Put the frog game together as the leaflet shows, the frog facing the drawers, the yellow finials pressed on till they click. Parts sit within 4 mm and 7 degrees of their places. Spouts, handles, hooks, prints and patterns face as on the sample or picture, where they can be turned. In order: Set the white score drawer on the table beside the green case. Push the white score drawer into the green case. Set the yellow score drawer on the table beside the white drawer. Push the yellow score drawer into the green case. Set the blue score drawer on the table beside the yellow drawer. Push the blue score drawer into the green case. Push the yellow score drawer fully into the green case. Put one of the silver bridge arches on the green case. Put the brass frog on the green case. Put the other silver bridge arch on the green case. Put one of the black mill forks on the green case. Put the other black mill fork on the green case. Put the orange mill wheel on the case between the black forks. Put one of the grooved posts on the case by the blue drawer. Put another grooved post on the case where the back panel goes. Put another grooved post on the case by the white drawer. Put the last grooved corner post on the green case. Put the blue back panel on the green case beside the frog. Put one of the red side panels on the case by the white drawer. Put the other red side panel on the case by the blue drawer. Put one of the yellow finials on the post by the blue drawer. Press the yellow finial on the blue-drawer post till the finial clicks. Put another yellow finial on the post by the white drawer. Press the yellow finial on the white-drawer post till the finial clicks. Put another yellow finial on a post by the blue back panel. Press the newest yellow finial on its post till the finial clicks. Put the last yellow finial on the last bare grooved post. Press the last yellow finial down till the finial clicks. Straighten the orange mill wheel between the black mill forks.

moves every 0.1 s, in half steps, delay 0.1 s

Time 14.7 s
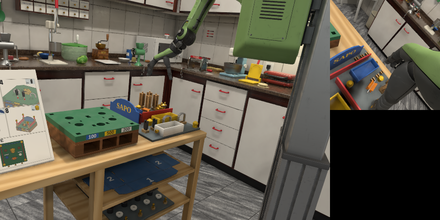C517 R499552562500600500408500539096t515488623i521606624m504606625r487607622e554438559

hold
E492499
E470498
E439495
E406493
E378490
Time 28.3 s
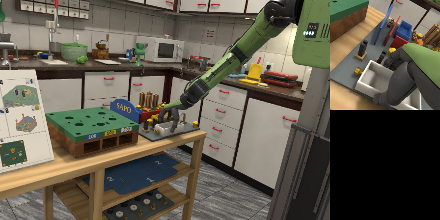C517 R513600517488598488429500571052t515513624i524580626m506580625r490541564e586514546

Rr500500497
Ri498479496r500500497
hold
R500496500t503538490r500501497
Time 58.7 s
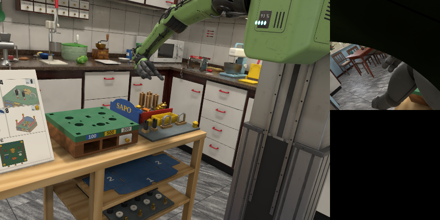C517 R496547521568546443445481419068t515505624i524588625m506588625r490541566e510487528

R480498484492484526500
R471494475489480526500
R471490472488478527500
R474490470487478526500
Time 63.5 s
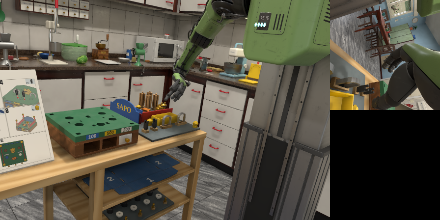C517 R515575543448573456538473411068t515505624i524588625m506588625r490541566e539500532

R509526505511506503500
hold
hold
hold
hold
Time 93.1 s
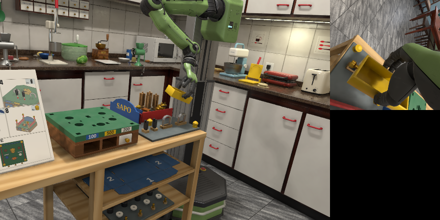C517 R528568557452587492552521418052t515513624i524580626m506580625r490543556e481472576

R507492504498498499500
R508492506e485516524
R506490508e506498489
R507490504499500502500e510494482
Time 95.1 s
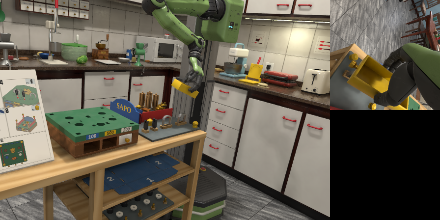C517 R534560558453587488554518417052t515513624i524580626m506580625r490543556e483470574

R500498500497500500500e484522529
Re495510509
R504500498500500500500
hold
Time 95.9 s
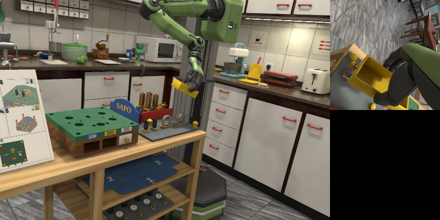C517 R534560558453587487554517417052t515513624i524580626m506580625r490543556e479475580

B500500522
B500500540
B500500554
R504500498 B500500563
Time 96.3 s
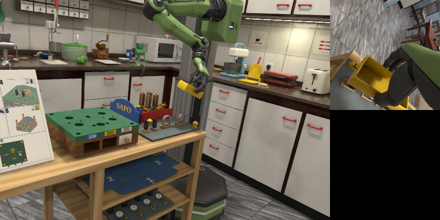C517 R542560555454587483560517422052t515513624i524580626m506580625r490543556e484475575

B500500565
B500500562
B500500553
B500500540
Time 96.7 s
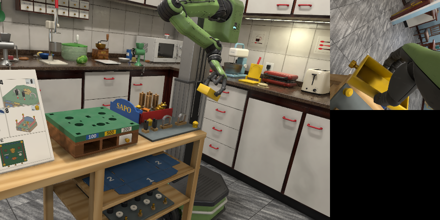C517 R564560550458587475574517435052t515513624i524580626m506580625r490543556e502475559

B500500523
R498498501 B501500506
B504500496
R498500501 B508500491
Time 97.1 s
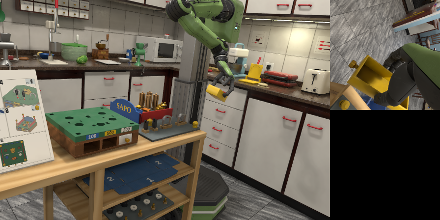C517 R570560549459587472578517439052t515513624i524580626m506580625r490543556e512475553

B513500488
B518500484
B523500480
B528499476
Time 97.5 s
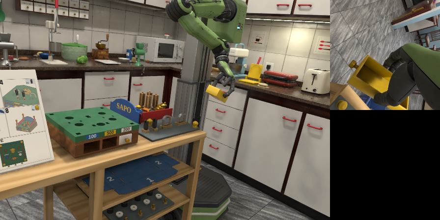C517 R571560546458587474575517436052t515513624i524580626m506580625r490543556e512475552

B532499473
B536499470
B540499467
B544498463
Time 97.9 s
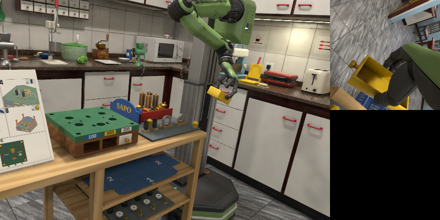C517 R572560538456587478569517430052t515513624i524580626m506580625r490543556e514475549

B548498460
B551498457
B555498455
B558497451
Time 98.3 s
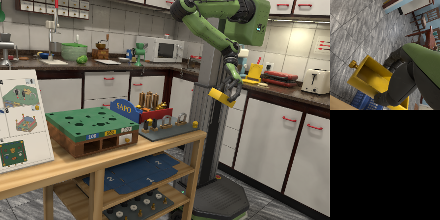C517 R573560525454587483560517422052t515513624i524580626m506580625r490543556e516475544

B561497448
B563497447
B566497446
B568496443
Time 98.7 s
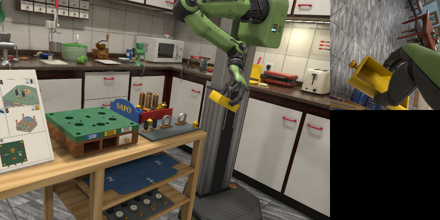C517 R571560510452587491547517413052t515513624i524580626m506580625r490543556e519475537

B570496441
B572496440
B573496439
B574495438
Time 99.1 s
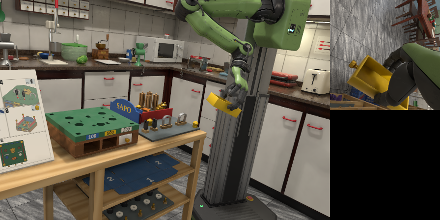C517 R567560493451587500530517406052t515513624i524580626m506580625r490543556e520475530

B574495438
R497500501 B575495439
B575495438
B575495438
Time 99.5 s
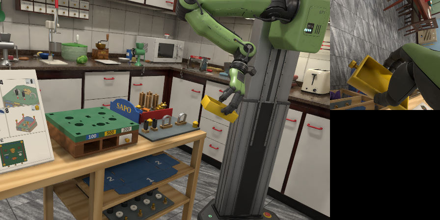C517 R559560476452587509512517402052t515513624i524580626m506580625r490543556e520475521

B575495439
B574495440
B573495440
B571496442
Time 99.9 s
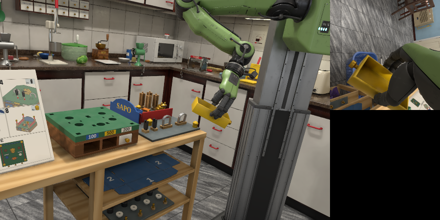C517 R548560461454587519493517402052t515513624i524580626m506580625r490543556e518474512

B569496444
B567496444
B565496445
B563496449
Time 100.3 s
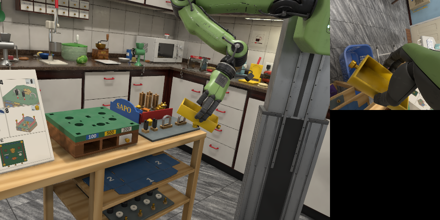C517 R535560449458587526475517405052t515513624i524580626m506580625r490543556e515474505

B560497452
B557497455
B554497457
B550497460
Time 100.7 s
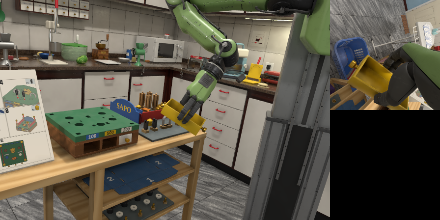C517 R522560441463587532461517410052t515513624i524580626m506580625r490543556e511474499

B547498465
B543498469
B539499471
B534499474
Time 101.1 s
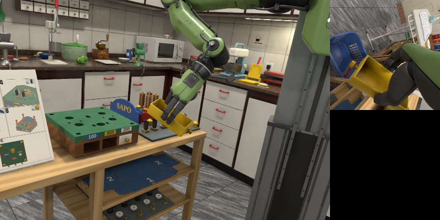C517 R512560437467587537450517415052t515513624i524580626m506580625r490543556e507474495

B530499478
Rt504538489m500482496 B526499482
R502498499 B522500487
B517500490
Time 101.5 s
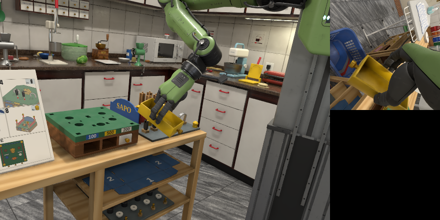C517 R505560434470587539444517419052t515513624i524580626m506580625r490543556e505474493

B512500492
B507500494
hold
hold
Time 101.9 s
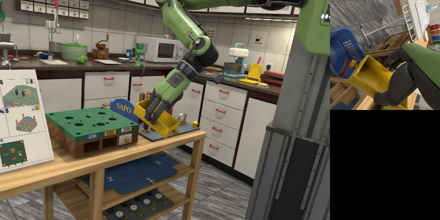C517 R502560432471587539443517420052t515514624i524580626m507580626r490543556e503475491

R501500502
hold
hold
hold
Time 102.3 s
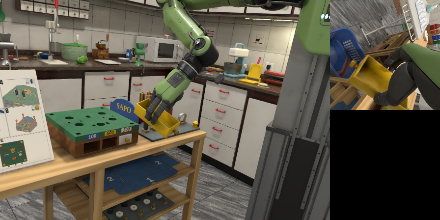C517 R503560433471587539443517420052t515514624i524580626m507580626r490543556e503475491

hold
R494506501497504499500
R485514502496506497500e475474471
R478522501494508494500e462460452
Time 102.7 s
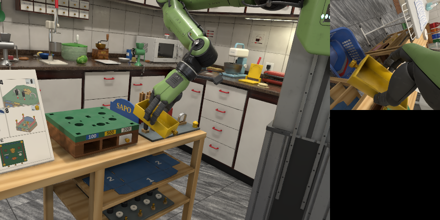C517 R502561433472588539441516421052t515514624i524580626m507580626r490543556e503475491

R475528500493510492500e466464450
R466540505491516491500e476478465
R454552512487520489500e485488477
R444558522485522485500
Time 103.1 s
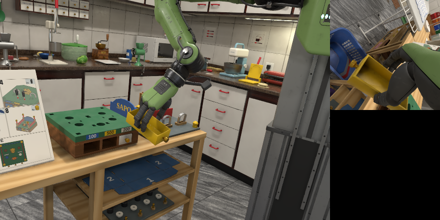C517 R495569434481591535435515426052t515514624i524580626m507580626r490543556e497468482

R440556531485522485500
R441548538487520489500
R447540541486518492500
R459532537487514493500
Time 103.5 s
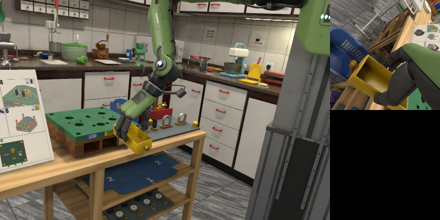C517 R483581440494596528425515435052t515514624i524580626m507580626r490543556e497468483

R470524528487510493500
R477520520488506495500
R481516515490504494500
R490508510494502497500
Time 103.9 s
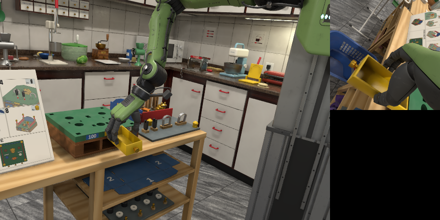C517 R477586446501598519421513439052t515514624i524580626m507580626r490543556e502473491

R497502504
hold
hold
hold
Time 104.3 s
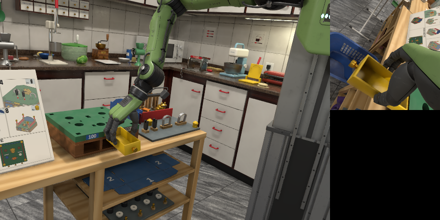C517 R476587447502599517421512440052t515514624i524580626m507580626r490543556e504474492

R501496497
R500490500e499492498
R500490500
hold
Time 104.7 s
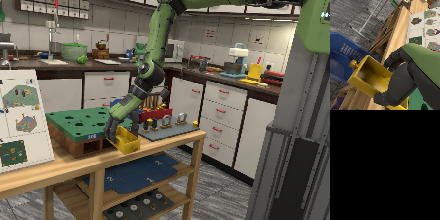C517 R475586447502598517421512440052t515514624i524580626m507580626r490543556e504474492

hold
hold
R495502503497508506500
R489508504492516511500
R491512500490522510500
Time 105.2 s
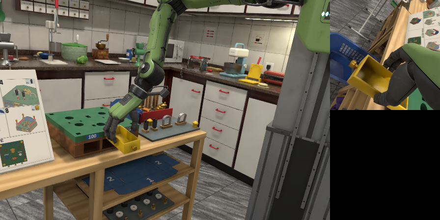C517 R475586447501599516420511441052t515514624i524580626m507580626r490543556e505475494

R497516495488522507500
R499514494486514499500
R500508496486504492500
R500506500493498495500
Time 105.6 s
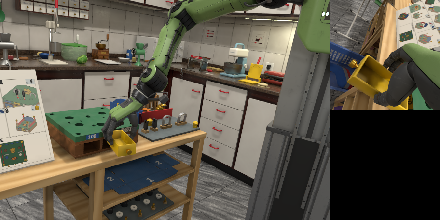C517 R474589446499600507412502453052t515514624i524580626m507580626r490543556e515486500

R501510502499496503500
R502510503498496501500
R500506504495496498500
R497508506495496498500
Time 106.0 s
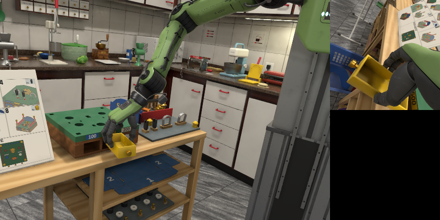C517 R474591446501600504413503451052t515514624i524580626m507580626r490543556e516487501

R497512506495494498500
R499514507496490500500
R505516509496486500500
R508518510496486500500t505538490m499481495
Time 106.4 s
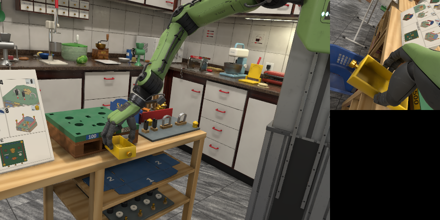C517 R473593448502600501416502446052t515514624i524580626m507580626r490543556e518489502

R504514507496488500500
R502508503497492502500
hold
hold
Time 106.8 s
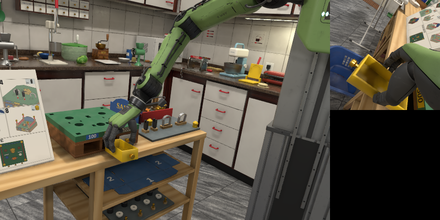C517 R474596449502600498421500439052t517513624i524580626m506580626r490543556e521492503

hold
R497498504501498502500t502538489i499480496m499482495
R494498506501496502500
R493498508
R495498507
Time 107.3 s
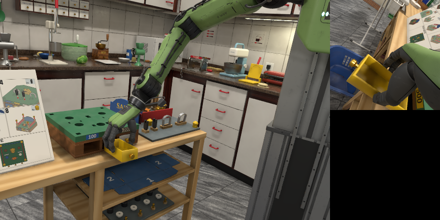C517 R474596450501600498422500438052t516513624i524580626m506580626r490543556e521492503

R495496503
R494494497
R495494498
hold
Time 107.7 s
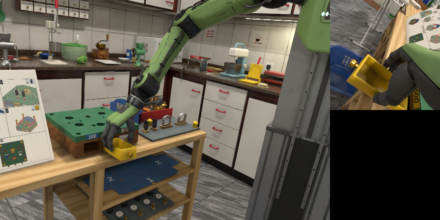C517 R472596450501600498422500437052t516513624i524580625m506580626r490543556e520491503

R497500504
R495500507501498502500t501538489
R496500505
hold
